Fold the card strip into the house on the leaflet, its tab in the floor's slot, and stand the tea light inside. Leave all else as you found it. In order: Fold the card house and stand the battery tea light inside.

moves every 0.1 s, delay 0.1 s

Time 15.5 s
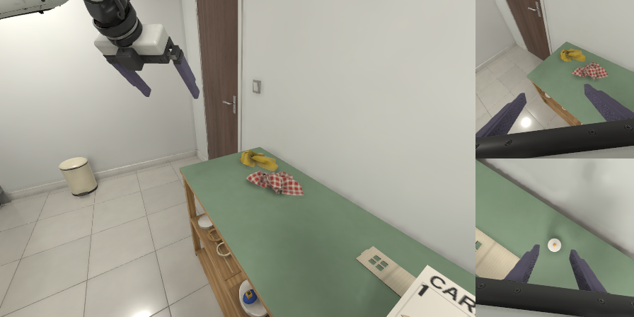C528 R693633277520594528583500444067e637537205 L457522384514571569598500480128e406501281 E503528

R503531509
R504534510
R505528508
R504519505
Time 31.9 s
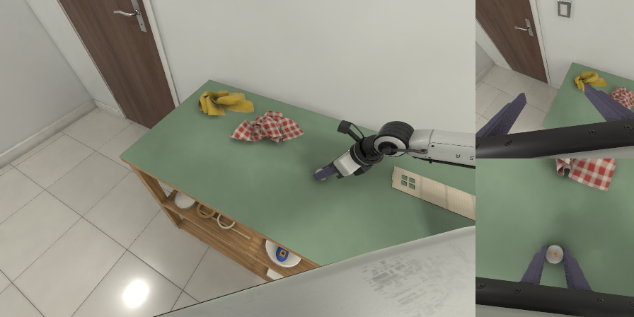C552 R571640344479594528581500559036e631543276 L417519368504572569600492502128e391496254 E486552

R517469490498498499540 L521534490498512487460
R527476488497496497540 L522535490498512487460
R538484489497494496540 L522536490498512487466
R546489488496493496535 L521535489498512487500
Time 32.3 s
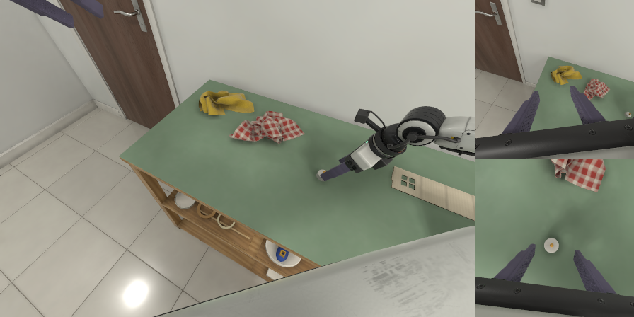C552 R579628340481595526579499562093e634537268 L427535364530570565595473485057e383508252 E486552

R549491488495493496500 L520535489498512488500
R550491488496494496500 L521535489498513488500
R550491488496494495500e504494482 L521535489498513487500
R550490487496494495500 L520535489498512487500
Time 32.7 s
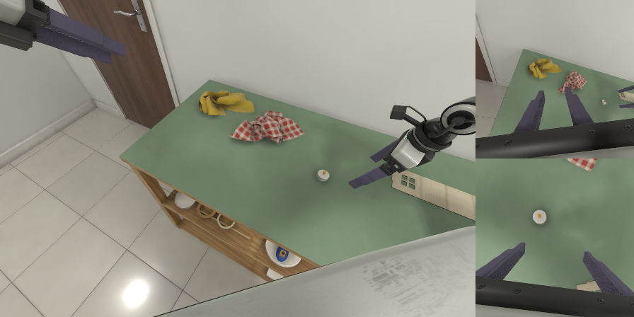C552 R600624335484597518572499569128e637531258 L436550359554563555584455469044e378521251 E486552

R549489488496494496500 L520535489498512487500
R550490488496494496500 L521535489498512487500e503529507
R549490488496494496500 L520535488498512487500
R549490488496494495500 L520534488498512487500
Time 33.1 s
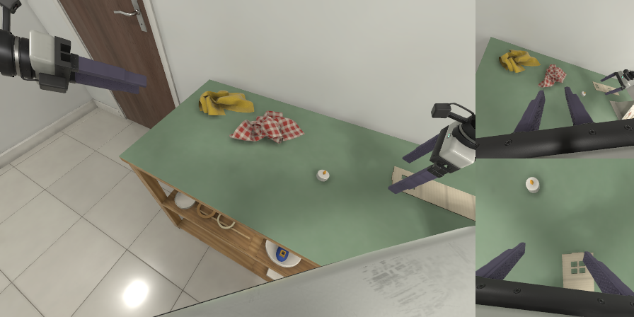C552 R622619330489599511565499576128e638529251 L445566354575552541566439457044e378535253 E486552

R550491488496494495500 L519534488498512487500
R550491488496493495500 L519533488498512488500
R550492488496493495500 L518532488499511488500
R550493488496494495500 L518531488499511487500
